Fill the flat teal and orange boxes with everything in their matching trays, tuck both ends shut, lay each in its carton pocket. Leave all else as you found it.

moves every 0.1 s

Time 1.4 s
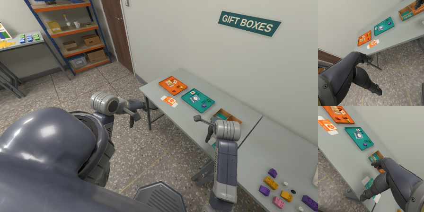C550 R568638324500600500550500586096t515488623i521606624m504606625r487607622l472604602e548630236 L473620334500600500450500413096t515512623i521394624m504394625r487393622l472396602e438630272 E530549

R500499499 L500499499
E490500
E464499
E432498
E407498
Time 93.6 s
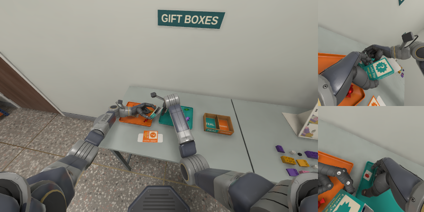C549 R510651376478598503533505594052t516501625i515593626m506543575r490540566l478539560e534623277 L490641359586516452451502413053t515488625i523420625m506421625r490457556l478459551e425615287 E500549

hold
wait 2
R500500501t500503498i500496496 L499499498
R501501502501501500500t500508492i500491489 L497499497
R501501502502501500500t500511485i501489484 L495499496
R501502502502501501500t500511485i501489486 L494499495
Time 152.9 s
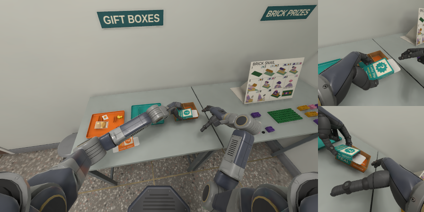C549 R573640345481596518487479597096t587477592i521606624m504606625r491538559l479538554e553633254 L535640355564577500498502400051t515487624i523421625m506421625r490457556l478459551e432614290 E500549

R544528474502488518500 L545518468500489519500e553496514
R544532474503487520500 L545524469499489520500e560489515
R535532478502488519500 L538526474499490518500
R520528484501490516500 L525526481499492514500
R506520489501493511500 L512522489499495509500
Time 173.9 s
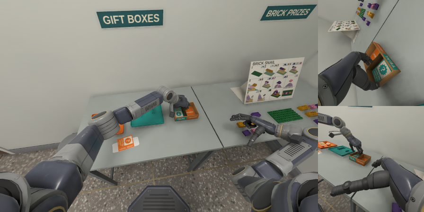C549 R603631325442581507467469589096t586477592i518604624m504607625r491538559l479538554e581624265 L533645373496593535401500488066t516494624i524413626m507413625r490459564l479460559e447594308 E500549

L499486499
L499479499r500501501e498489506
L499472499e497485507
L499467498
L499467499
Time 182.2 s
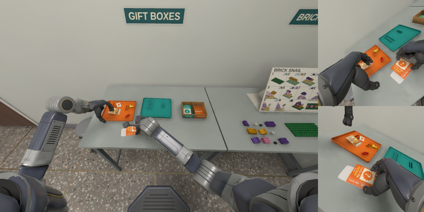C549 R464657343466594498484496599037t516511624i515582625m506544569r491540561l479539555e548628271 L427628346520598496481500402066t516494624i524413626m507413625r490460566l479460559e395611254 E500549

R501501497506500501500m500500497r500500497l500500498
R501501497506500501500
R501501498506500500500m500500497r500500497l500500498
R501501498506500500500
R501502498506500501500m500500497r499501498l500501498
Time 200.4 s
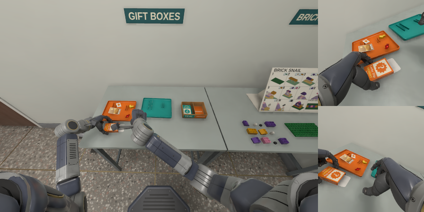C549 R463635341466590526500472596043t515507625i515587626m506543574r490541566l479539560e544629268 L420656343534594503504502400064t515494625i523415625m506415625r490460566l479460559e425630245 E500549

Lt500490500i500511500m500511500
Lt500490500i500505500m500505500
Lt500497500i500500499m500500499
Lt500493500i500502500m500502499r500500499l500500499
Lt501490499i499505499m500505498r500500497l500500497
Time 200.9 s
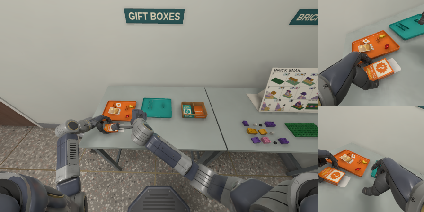C549 R463635341466590526500472596043t515507625i515587626m506543574r490541566l479539560e544629268 L420657343534594503504502400054t515490625i524420625m507421625r490460566l479460559e426631245 E500549

Lm500505499
Lt501489499i500506499m500506499r500500497
Lr500500497l501499498
Ll501499498
Lr500500497l501499498
Ll500500498
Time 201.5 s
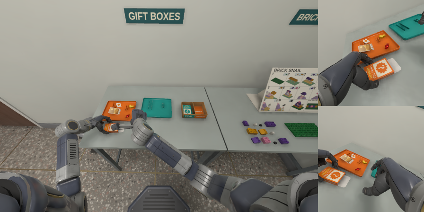C549 R463635341466590526500472596043t515507625i515587626m506543574r490541566l479539560e544629268 L420657343534594503504502400053t515489624i524421625m507422625r490460560l479459554e426631245 E500549

Lr500499497l500500498
hold
L501496499r500499498l500499498
L501479499
L500462499e482493506
L501457499r499499499e478491508
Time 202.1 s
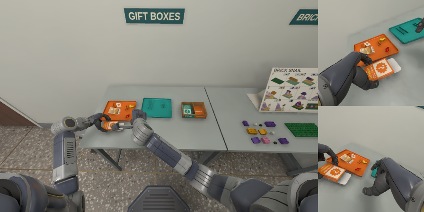C549 R463635341466590526500472596043t515507625i515587626m506543574r490541566l479539560e544629268 L419648343534594503504502400053t515489624i524421625m507422625r490459557l478459551e422629246 E500549

L501462499e480492509
L501477499500500500500
L501492499
hold
hold
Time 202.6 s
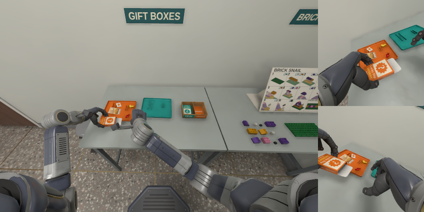C549 R463635341466590526500472596043t515507625i515587626m506543574r490541566l479539560e544629268 L420638343534594503504502400053t515489624i524421625m507422625r490458556l478458551e417627249 E500549

B500500501
B502502509
B505505525
B508509542
B510512555
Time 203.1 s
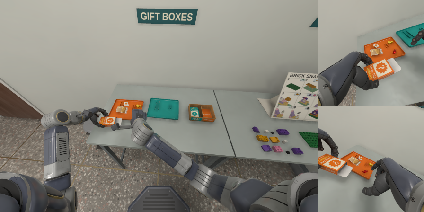C549 R463635341466590526500472596043t515507625i515587626m506543574r490541566l479539560e545629267 L419638343534594503504502400053t515489624i524421625m507422625r490458556l478458551e417627250 E500549

B512514563
B512514566
B512513563
B510511554
B508509541
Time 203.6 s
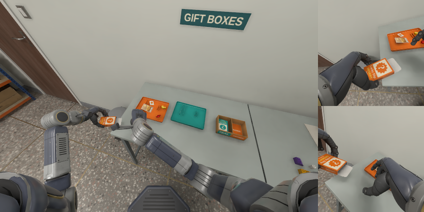C549 R463635341466591526500472596043t515507625i515587626m506543574r490541566l479539560e546629267 L420638343534594503504502400053t515489624i524421625m507422625r490458556l478458551e419627249 E500549

B504505524
hold
hold
hold
hold
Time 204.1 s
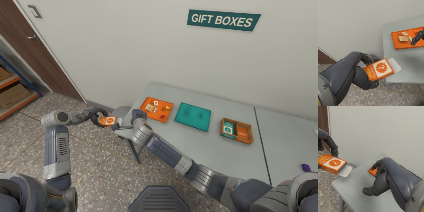C549 R463635341466590526500472596043t515507625i515587626m506543574r490541566l479539560e544629268 L420638343534594503504502400053t515489624i524421625m507422625r490458556l478458551e417627249 E500549

hold
hold
hold
hold
hold
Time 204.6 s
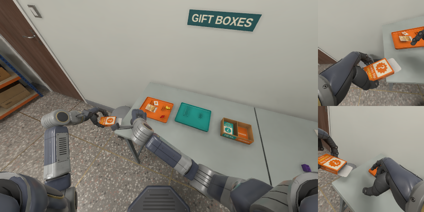C549 R463635341466590526500472596043t515507625i515587626m506543574r490541566l479539560e544629268 L420638343534594503504502400053t515489624i524421625m507422625r490458556l478458551e417627249 E500549

hold
R508490508498503502500t500502500i500496500 L510496508501496494500
R516483518495507504500 L521493518501491487500
R525487529493509506500i500496500 L532493527502489484500
R531497537493510506500t500502500i500496500 L539494533503489484500
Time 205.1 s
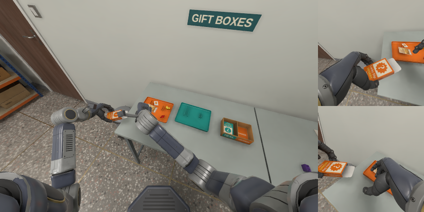C549 R471630351463590523511480597039t515509625i515582626m506543574r490541566l479539560e544627272 L430636353550586510517502401052t515489624i524421625m507422625r490458556l478458551e419627252 E500549

R534505541493510506500 L542494535503489485500
R534510540494510507500t500502500 L542495535504490485500
R533515538495510507500t500502500 L541496534505490485500
R532519537495509507500t500503500 L542497534505489485500
R531524535495509507500 L542498535506488485500t502489499i499506500r500499499
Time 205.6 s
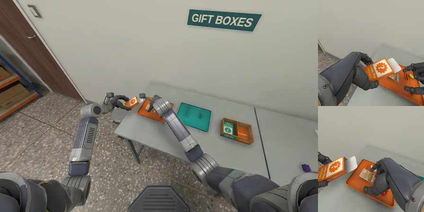C549 R488638373456587520530494595035t514512625i515580626m506543574r490541566l479539560e546625277 L453633373569567527536501407052t515489624i524421625m507422625r490458556l478458551e424628260 E500549

R528528531496509506500t501501500i501497500 L541500534507488485500e511500513
R520529521497508505500t501506499i501491499m500500498r500500498l500500498 L533502526507489487500e511501508
R511525511498505504500t500501500i500501500m500501500r500499500l500499500 L522502517507491489500
R505514504499503502500m500500501 L511501507505495494500
R502504500t500498500m500500501r500500501l500500501 L503500501502498498500
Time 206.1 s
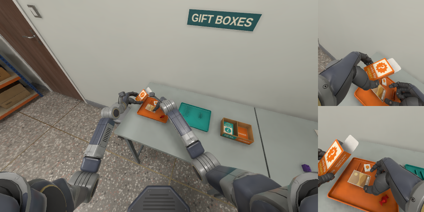C549 R495650381451585520540501592033t515514625i515579626m506544574r490540566l479538560e547624278 L466633384575550544550502413052t516489624i524421625m507422625r490457556l478458551e429628263 E500549

Ri500501500 L500499499
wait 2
R500499499
Lt499489499r500499500
R499499499
hold
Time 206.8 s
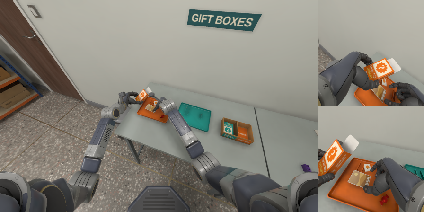C549 R495650381452585520540501592033t515514624i515580626m506544574r490540566l478539560e546624278 L466633384575550544550502413052t516489624i524421625m507422625r490457556l478458551e429628263 E500549

R500499499
hold
hold
R496506501500498501500
R491512502499496502500
R492514501499496501500
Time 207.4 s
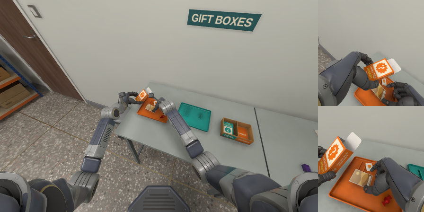C549 R492653382450585518537502593033t515514624i515580626m506544574r490540566l478539560e546624279 L466633384575550544550502413052t515489624i524421625m507422625r490457556l478458551e429628263 E500549

R495512500
R498507499
R500502499
hold
hold
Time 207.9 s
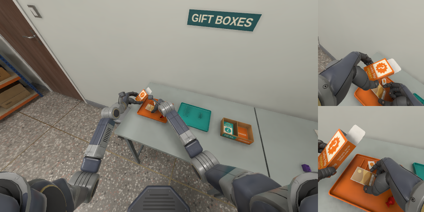C549 R491656382450585517536503593033t515514624i515580626m506544574r490540566l478539560e546624280 L466633384575550544550502413052t515489624i524421625m507422625r490457556l478458551e429628263 E500549

hold
hold
hold
R501501499
Ri499501500
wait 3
Rt500501500i499500499
Rt500509500i500491500
Rt500512500i500488500
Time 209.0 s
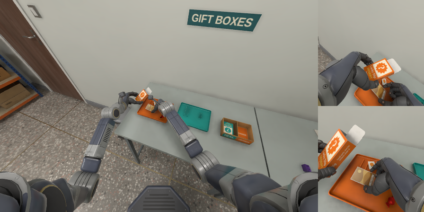C549 R491656382450585517536502593030t515516624i515578625m506544574r490540566l478539560e546624279 L466633384575550544550502413052t515489624i524421625m507422625r490457556l478458551e429628263 E500549

Rt500512500i500488500
Rt500501500i500498500 Lt502489499
Rt500503499i501495499m500500498r500500498l501500498
Rt500503499m500500497r500500497 Lm499504500
Rt500505499i500495499m500500497l501500497
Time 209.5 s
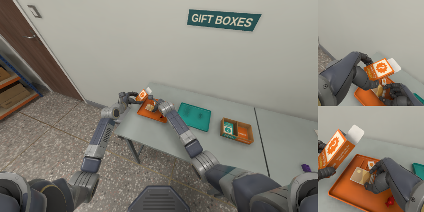C549 R491656382450585517536502593019t516522624i516570625m506544572r490540564l479539558e546624280 L466633384575550544550502413053t516489624i524421626m507422625r490457556l478458551e429628263 E500549

Rm500500497r500500497
Rm500500497l500501498
Rr500501498
Lt500489499m500505499
R500501499
R500500498
hold
R500500499
hold
R500499499
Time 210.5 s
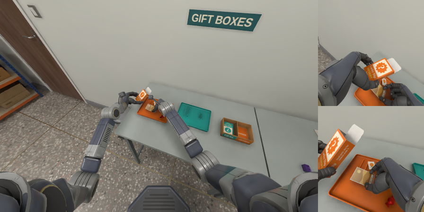C549 R491656382450585517536503593019t515523624i515570625m506544569r491541561l479540556e546624280 L466633384575550544550502413052t516489624i524421626m506421626r490457556l478458551e429628263 E500549

hold
R501499499500500501500 Lt499489499
R501498499
hold
hold
R501498499
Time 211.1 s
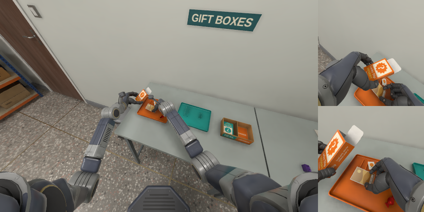C549 R491656382449584517536503593019t515523624i515570625m506544569r491541561l479540556e546624279 L466633384575550544550502413052t515489624i524421626m506421626r490457556l478458551e429628263 E500549

hold
R501497499
R501495499
R502492499
R503491499
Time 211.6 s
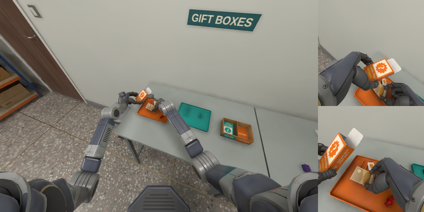C549 R492654382449584517536503593019t515523624i515570625m506544569r491541561l479540556e546624279 L466633384575550544550502413052t515489624i524421626m506421626r490457556l478458551e429628263 E500549

R502490499
R502490499
R502493498
hold
R501499499
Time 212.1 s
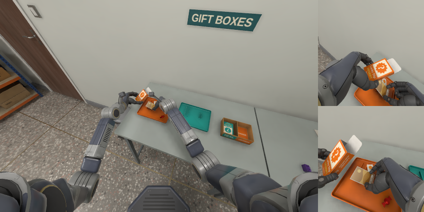C549 R493650382449584517536503593019t515523624i515570625m506544569r491541561l479540556e546623280 L466633384575550544550502413052t515489624i524421626m506421626r490457556l478458551e429628263 E500549

hold
hold
R500488500499497497500
R500471502498493493500
R499456507497488488500 Lt502489499
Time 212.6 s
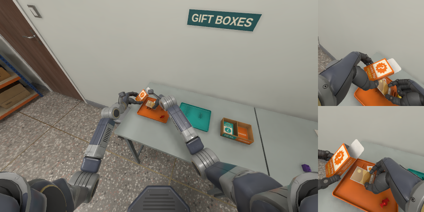C549 R493645382452587513531503595019t515523624i515570625m506544569r491541561l479540556e546621283 L466633384575550544550502413052t515489624i524421626m506421626r490457556l478458551e429628263 E500549

R498450511497484484500e498467542
R497450513497481481500
R498455513498480480500
R497459513500480481500
R496464513501480481500
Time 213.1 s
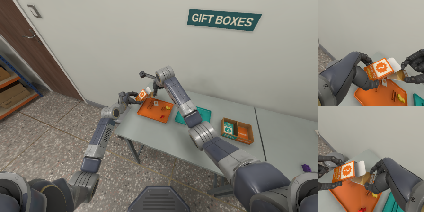C549 R492620389483599499498501600020t515523624i515571625m506544569r491541561l479540556e543601303 L466633384575550544550502413052t516489624i524421626m506421626r490457556l478458551e429628263 E500549

R495470512503481481500 Lt499489499
R494475511505481481500
R493481509506480481500
R492487507507480482500
R492497503507483484500
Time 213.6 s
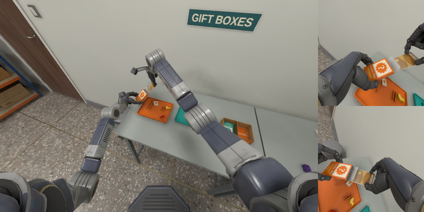C549 R490608395518598508462500593020t515523624i515571625m506544569r491541561l479540556e537585310 L466633384575550544550502413052t515489624i524421626m506421626r490457556l478458551e429629263 E500549

R491506498506487488500
R494508497505492493500
R498504498
hold
hold
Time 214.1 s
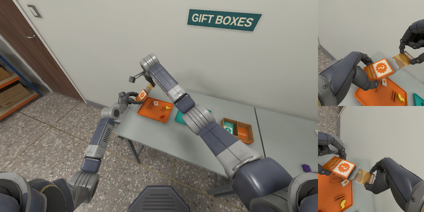C549 R487611395529594517450499587020t515523624i515571625m506544569r491541561l479540556e536587310 L466633384575550544550502413052t515489624i524421626m506421626r490457556l478458551e429628263 E500549

hold
hold
R501499498
hold
hold
hold
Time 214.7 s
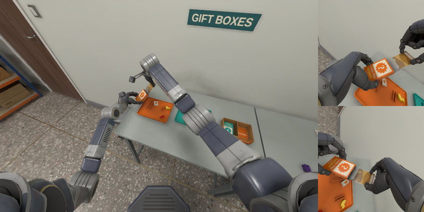C549 R488611395529594517450499587020t515523624i515571625m506544569r491541561l479540556e536587310 L466633384575550544550502413052t515489624i524421626m506421626r490457556l478458551e429628263 E500549

R502498499
R507494502499499500500
R511490505499499501500
R513488507499500502500 Lt502489500
R512488506499500502500
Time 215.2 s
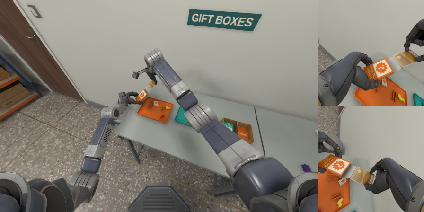C549 R492607398527595516450500586019t515523624i515570625m506544569r491541561l479540556e538585311 L466633384575550544550502413053t515489624i524421626m506421626r490457556l478458551e429628263 E500549

R505485501499500502500
R498485497499500502500
R496490496
hold
hold
Lt500489499
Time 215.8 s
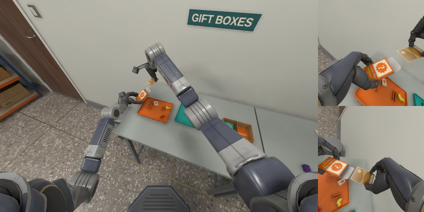C549 R491602398525596515450500586019t515523624i515570625m506544569r491541561l479540556e537582312 L466633384575550544550502413053t516489625i524421626m506422626r490457556l478458551e429629263 E500549

R500500498501500500500
R495504495503500495500
R490509493505500491500
R491512494505500491500
R497513497504500493500
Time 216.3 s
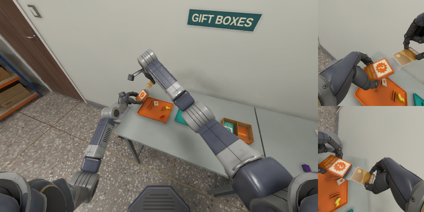C549 R488606396535591521450500586019t515523624i515570625m506544569r491541561l479540556e535584311 L466633384575550544550502413053t515489625i524421626m506421626r490457556l478458551e429629263 E500549

R504513500
R509510503
R509507503
R505505501
R498499497
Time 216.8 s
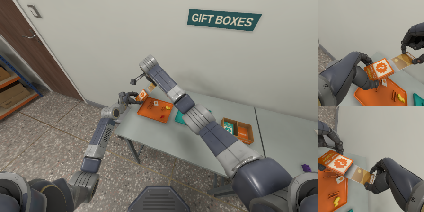C549 R491611397537590521450500586019t515523624i515570625m506544569r491541561l479540556e536586310 L466633384575550544550502413053t515489625i524421626m506421626r490457556l478458551e429628262 E500549

R492494494
R490497492
R491502493
R495503495
hold
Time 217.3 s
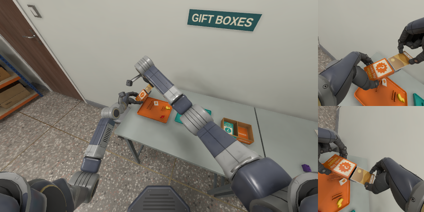C549 R486611395537590521450500586019t515523624i515570625m506544569r491541561l479540556e534586309 L466633384575550544550502413053t515489625i524421626m506421626r490457556l478458551e429628263 E500549

hold
hold
R500502498501500500500
R498505496502499499500
R495507495502499499500 Lt499489499
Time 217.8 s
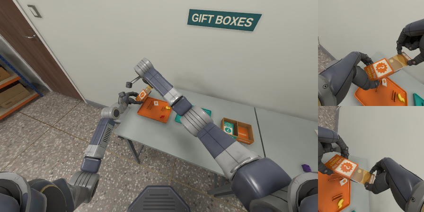C549 R485613394538590523449499586019t515523624i515571625m506544569r491541561l479540556e534588309 L466633384575550544550502413053t515489625i524421626m506421626r490457556l478458551e429628263 E500549

R493507495
R491509493
R491509493
R495506495
hold
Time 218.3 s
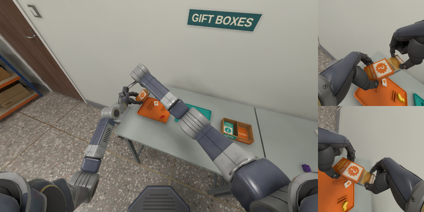C549 R481617392538590524449499586019t515523624i515570625m506544569r491541561l479540556e532590307 L466633384575550544550502413053t514489624i524421626m506421626r490457556l478458551e429628263 E500549

hold
hold
Rt500503500i500497500
Rt500497500i500503500m500500502r499500502l500499501
Rt500491500i500509500m500499504r500499504l500499503 Lt502489499
Rt500489500i500511500r500499505l500499503
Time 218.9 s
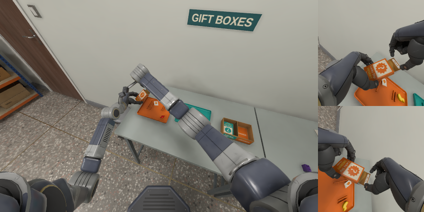C549 R481617392538590524449499586026t515518624i515576625m506543571r490540564l479539558e532590307 L466633384575550544550502413053t515489624i524421626m506421626r490457556l478458551e429628263 E500549

Rm500500504r500500502
Rr500500501l500500502
hold
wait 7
R502498499
R503496500
